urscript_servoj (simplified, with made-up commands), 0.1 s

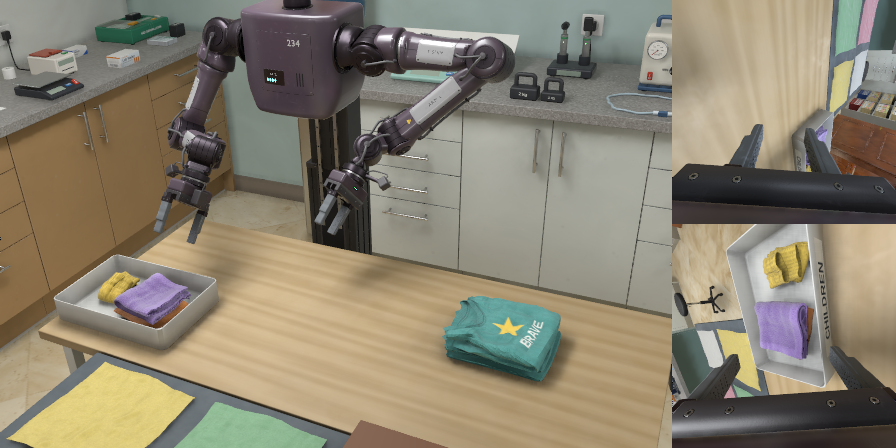R joints 20 22 -49 109 24 -82 -57, 544 -80 161, 63 -6 -78, -77 7 -63, 110. L joints -18 95 -47 143 28 -36 -28, 360 229 158, 72 -20 -67, 64 -18 75, 50. Torso joints 822. Base. Camera 1679 1015 985, -76 -44 -47, -47 88 -5
right: servoj([0.3405, 0.3848, -0.8480, 1.9073, 0.4119, -1.4329, -0.9944])
right: rq_move(1)
left: servoj([-0.3078, 1.6606, -0.8230, 2.5045, 0.4889, -0.6210, -0.4971])
left: rq_move(140)
set_torso([0.822])
set_base([0.000, 0.000, 0.0000])

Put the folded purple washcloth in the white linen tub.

right: servoj([0.2339, 0.4461, -0.7701, 2.0254, 0.3701, -1.3982, -1.0290])
left: servoj([-0.3080, 1.6598, -0.8231, 2.5033, 0.4886, -0.6205, -0.4970])
set_base([0.000, 0.000, -0.0001])
